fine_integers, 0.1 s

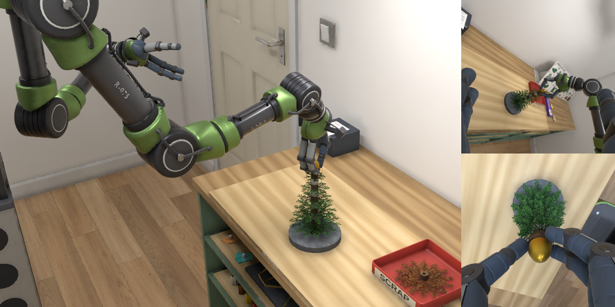R 652 -109 230, 0 0 -100, -89 -46 0, 19, tips 0 -19 145, 12 16 146, -12 19 147. L 448 288 427, 81 -54 -22, -19 -61 77, 126, tips 0 75 145, 12 -74 147, -12 -74 147. Base. Camera -57 -1266 1005, 34 81 -48, 91 -41 -6
65207,-10910,22978,26803,-16321,-34,1901,0,-1880,14548,1151,1602,14642,-1152,1862,14682,44791,28785,42728,19272,3241,11429,12610,0,7517,14544,1152,-7409,14653,-1152,-7409,14653,0,0,0

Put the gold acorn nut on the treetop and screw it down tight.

65116,-10785,22879,29390,-10749,25,2357,0,-2179,14548,1151,1902,14642,-1151,2162,14682,44784,28830,42718,19265,3244,11427,12610,0,7519,14542,1152,-7410,14652,-1151,-7410,14652,13,8,2
